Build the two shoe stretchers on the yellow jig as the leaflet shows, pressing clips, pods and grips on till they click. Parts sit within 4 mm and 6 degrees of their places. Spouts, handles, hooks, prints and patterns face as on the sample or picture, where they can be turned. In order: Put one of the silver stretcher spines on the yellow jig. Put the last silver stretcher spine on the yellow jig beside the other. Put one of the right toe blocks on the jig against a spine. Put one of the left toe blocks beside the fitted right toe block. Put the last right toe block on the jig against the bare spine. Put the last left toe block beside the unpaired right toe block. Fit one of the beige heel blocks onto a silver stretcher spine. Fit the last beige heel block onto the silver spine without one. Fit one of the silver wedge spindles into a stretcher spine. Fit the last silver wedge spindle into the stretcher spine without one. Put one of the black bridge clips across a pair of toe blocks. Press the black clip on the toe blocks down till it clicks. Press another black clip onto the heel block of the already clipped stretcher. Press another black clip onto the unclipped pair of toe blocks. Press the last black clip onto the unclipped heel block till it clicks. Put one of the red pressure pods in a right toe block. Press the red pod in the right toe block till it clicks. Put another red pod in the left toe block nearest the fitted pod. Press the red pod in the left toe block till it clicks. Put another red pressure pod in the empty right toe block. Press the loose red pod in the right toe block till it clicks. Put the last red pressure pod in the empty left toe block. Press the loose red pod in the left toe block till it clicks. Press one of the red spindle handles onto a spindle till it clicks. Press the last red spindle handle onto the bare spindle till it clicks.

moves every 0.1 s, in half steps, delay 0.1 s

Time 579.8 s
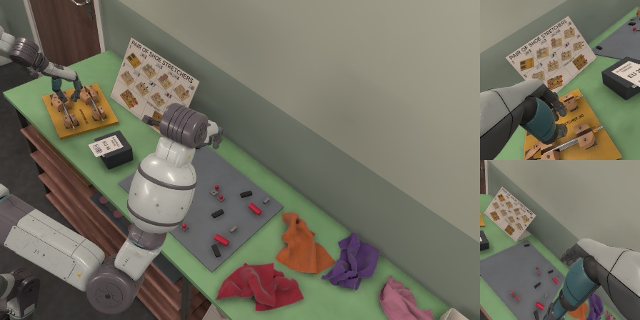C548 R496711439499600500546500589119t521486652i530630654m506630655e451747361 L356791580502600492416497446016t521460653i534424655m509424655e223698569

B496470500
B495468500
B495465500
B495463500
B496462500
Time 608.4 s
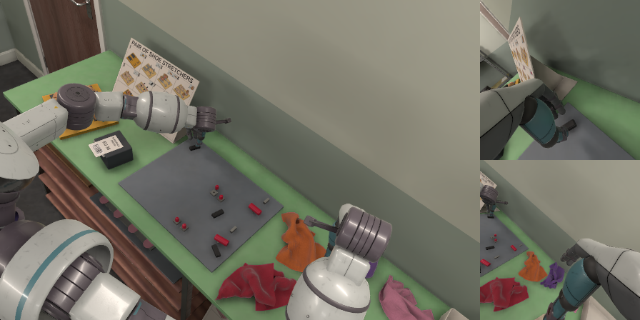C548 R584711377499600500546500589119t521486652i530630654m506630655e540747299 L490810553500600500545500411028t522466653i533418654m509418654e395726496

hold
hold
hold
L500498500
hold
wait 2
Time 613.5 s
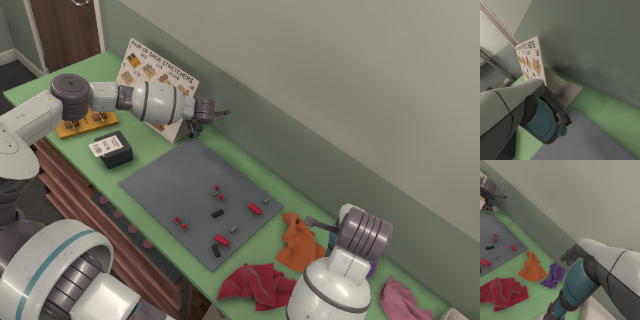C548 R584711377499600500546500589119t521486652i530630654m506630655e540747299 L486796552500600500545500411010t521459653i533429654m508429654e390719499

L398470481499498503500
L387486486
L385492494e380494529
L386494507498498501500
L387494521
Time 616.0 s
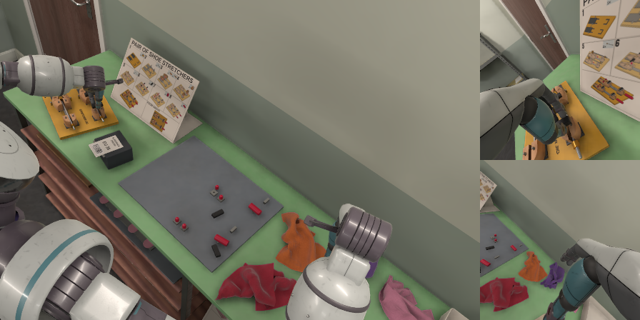C548 R584711377499600500546500589119t521486652i530630654m506630655e540747299 L381801588497600502548503412010t520459653i533429654m508429654e301714504

L500500500
hold
hold
L502504499503500501500
L502508499
L500510500503498501500
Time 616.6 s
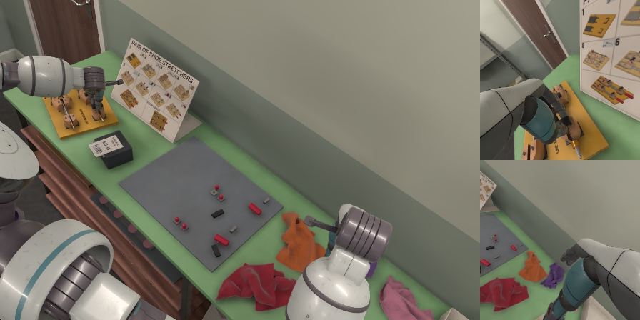C548 R584711377499600500546500589119t521486652i530630654m506630655e540747299 L381802588497600502548503413010t520459653i533429654m508429654e301715504

L501510502
L500510500
L500510500
L500510500
L500510500
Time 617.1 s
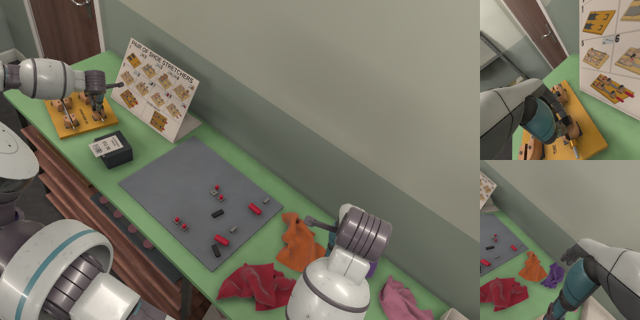C548 R584711377499600500546500589119t521486652i530630654m506630655e540747299 L381804588497600504549505413010t520459653i533429654m508429654e302716504

L500508500
L500506500
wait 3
L500512500
L501518502
L501526502
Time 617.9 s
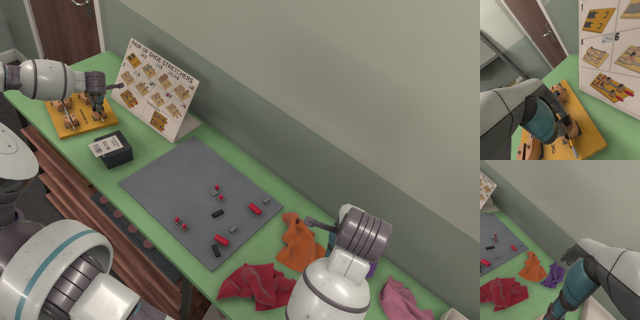C548 R584711377499600500546500589119t521486652i530630654m506630655e540747299 L381805588497600504549505413010t520459653i533429654m508429654e302716504

L500532500
L500538500t506465486
L500544500
hold
hold
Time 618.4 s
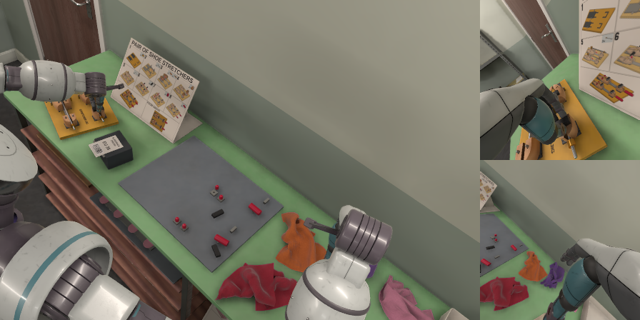C548 R584711376499600500546500589119t521486652i530630654m506630655e540747299 L381806588497600505549506413010t519459653i533429654m508428654e302717504

L499532503
L499520503e500496500
L501510502
L501502502
L501498502
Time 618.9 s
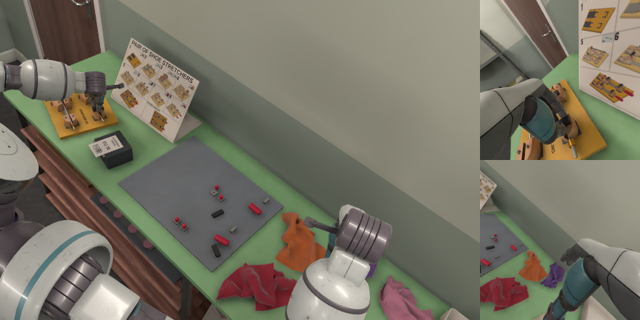C548 R584711377499600500546500589119t521486652i530630654m506630655e540747299 L381805588497600504549505413010t520459653i533429654m508429654e302716504

L501494502
hold
hold
L500496500
hold
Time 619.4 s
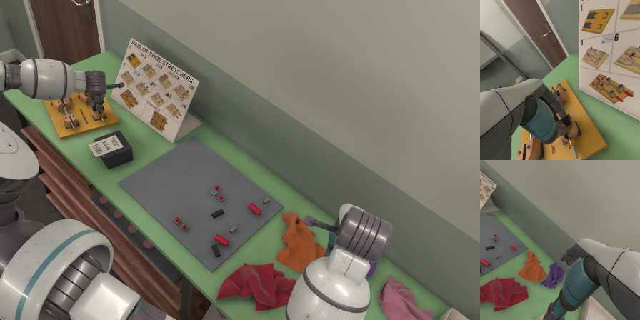C548 R584711377499600500546500589119t521486652i530630654m506630655e540747299 L381805588497600504549505413010t520459653i533429654m508429654e302715504

L500498500
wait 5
L500504500t502482494i499509497m500508496
L500506500t500501500i500501500m500501500
Li500499500m500499500
L500500500
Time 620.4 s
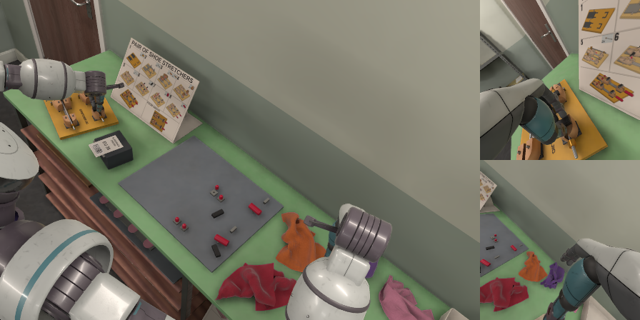C548 R584711377499600500546500589119t521486652i530630654m506630655e540747299 L381805588497600504549505413013t520461653i533428654m508428654e302716504

Lt500499500i500499500m500499500
L500498500i500499500m500499500
L500494500t501503500i500495500m500495500
L500486500t501504499i500493500m500493500
L500470500t502503499m501494500
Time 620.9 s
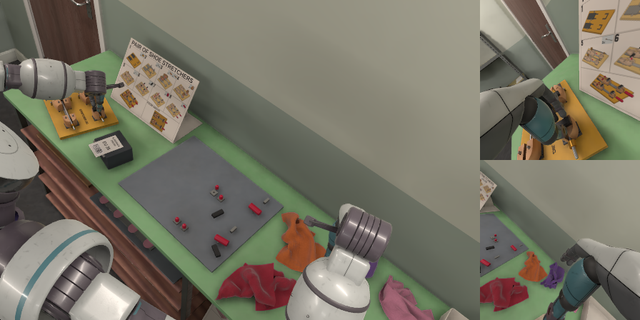C548 R584711377499600500546500589119t521486652i530630654m506630655e540747299 L381804588497600504549505413018t520463653i533425654m508424655e302715504

L503456498t501499500i500498500m501499500
L515452486t501501500i500497500m501497500
L531460470
L557476450t500502500
L576490436
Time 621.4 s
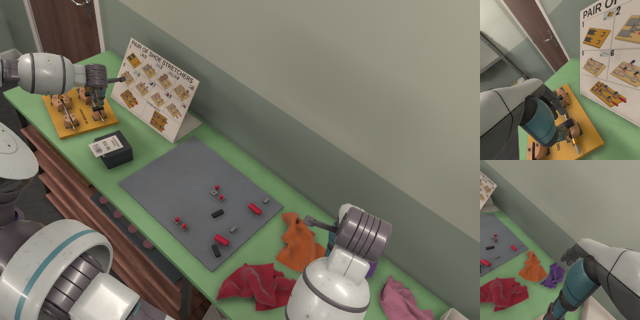C548 R584711377499600500546500589119t521486652i530630654m506630655e540747299 L385794584497600505549505413027t521466653i533419654m509418655e301712504

L589500426497498499500e551498516
L590502424e556498516
L591502423e563500516
L590506421498498501500
L591506423
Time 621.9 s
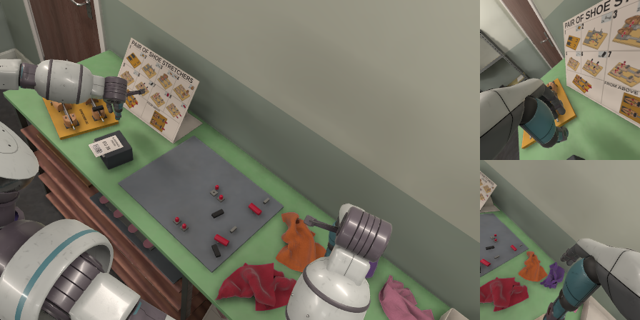C548 R584711377499600500546500589119t521486652i530630654m506630655e540747299 L407794565498600504550505414028t521466653i533418654m509418655e313711507

L591506423497498499500
L591506423
L590508421
L590508421
L591506423497498499500
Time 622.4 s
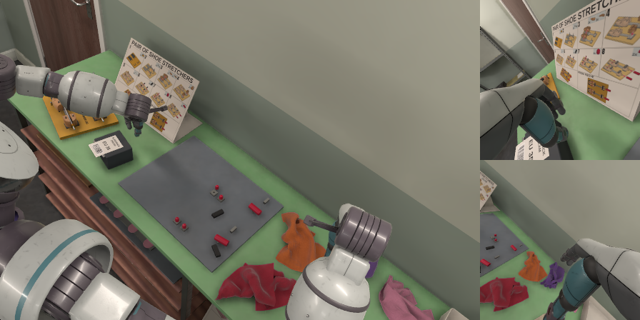C548 R584711377499600500546500589119t521486652i530630654m506630655e540747299 L430796545498600503551504414028t521466653i533418654m509418655e332715510

L591506423
L591508423e593506496
L590510421e603482493
L591506423500498500500e609462489
L591504423e613464482
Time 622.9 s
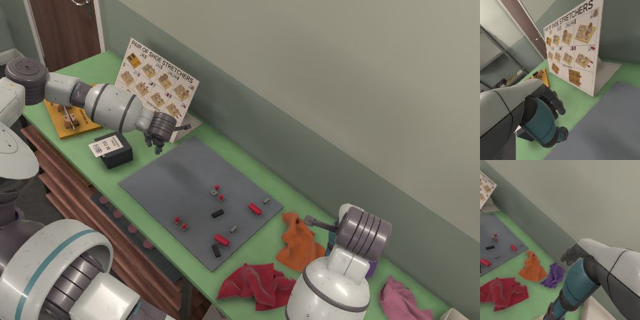C548 R584711377499600500546500589119t521486652i530630654m506630655e540747299 L453798525498600502552503415028t521466653i533418654m509418655e355716510

L590506421497498499500e610468477
L591506423e608472471
L590508424499498498500e605490466
L590508424
L590510421497498499500
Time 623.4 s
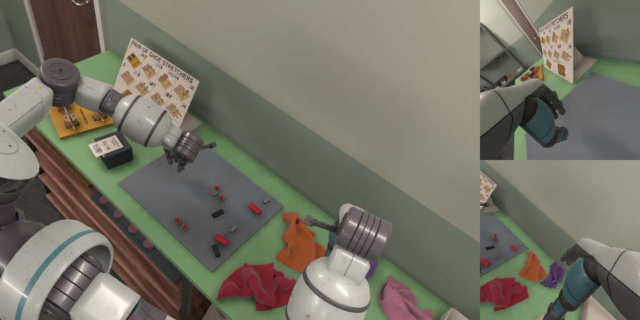C548 R584711377499600500546500589119t521486652i530630654m506630655e540747299 L476799506499600502554502416028t521466653i533418654m509418655e383709503

L590508421
L590510421
L590510421499498498500e582558447
L590512424e570592442
L583516428e567592437
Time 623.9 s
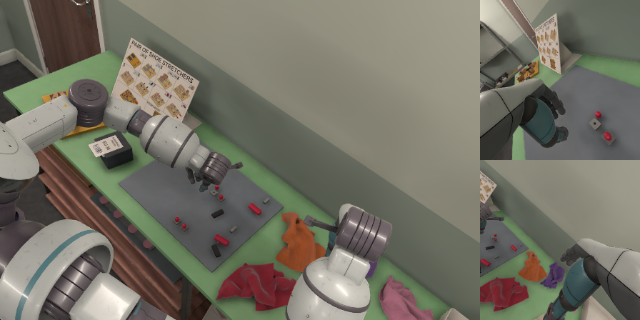C548 R584711377499600500546500589119t521486652i530630654m506630655e540747299 L497801487499600500555501416028t521466653i533418654m509418655e407716491

L579516433e569554436
L568520441
L553524452501498497500
L530528473
L513530490
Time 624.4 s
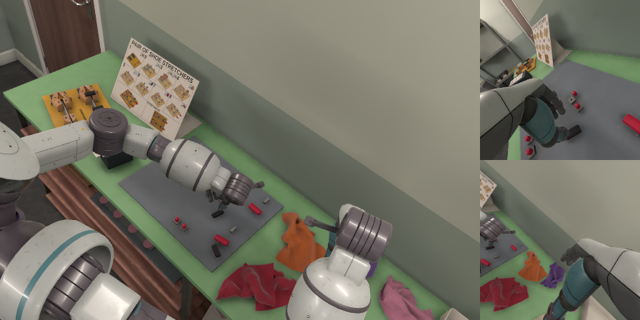C548 R584711377499600500546500589119t521486652i530630654m506630655e540747299 L515806471499600500556500417028t521466653i533418654m509418655e423730476

L502520499
hold
L500500500
hold
hold
